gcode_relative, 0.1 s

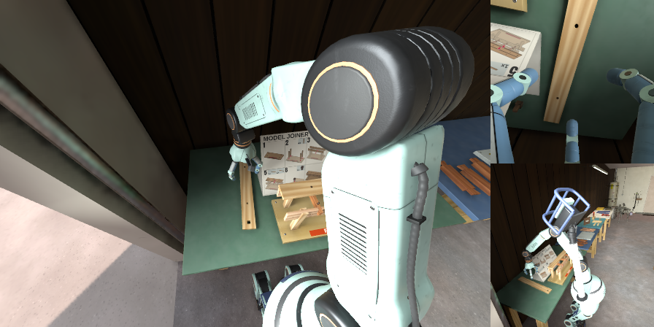R 441 137 166, 0 0 -100, 35 94 0, 95, tips 0 -56 147, 48 28 146, -48 28 147. Base. Head -10 52. Camera 47 197 709, 61 -11 -79, -17 -99 0

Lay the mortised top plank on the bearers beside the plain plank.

G91 G1 X8.3 Y5.0 Z-18.4 A0.1 B0.1 C3.4 S95.9
